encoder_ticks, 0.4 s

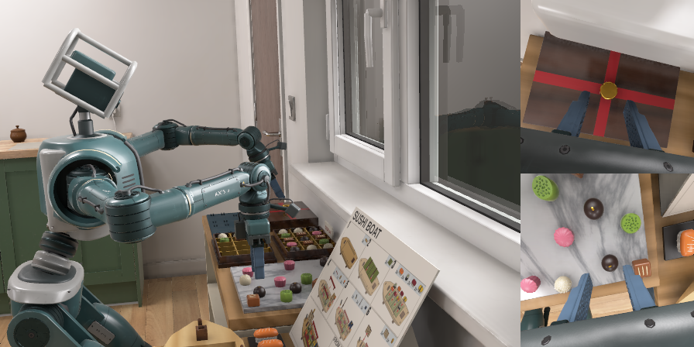R joints 87 73 -82 109 91 -95 36, 414 -357 73, 0 1 -100, 1 -100 -1, 42. L joints 101 58 -100 93 81 -68 37, 575 332 90, 42 1 -91, 1 -100 0, 46. Torso joints 278. Base. Camera 249 -1777 544, 12 98 -18, 99 -13 -5
3041,2876,1118,3289,3087,965,2456,42,3194,2709,908,3101,2966,1269,2472,46,278,0,0,2048

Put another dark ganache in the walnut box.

3027,2882,1111,3288,3074,981,2448,42,3194,2709,908,3101,2965,1269,2473,46,278,0,0,2048
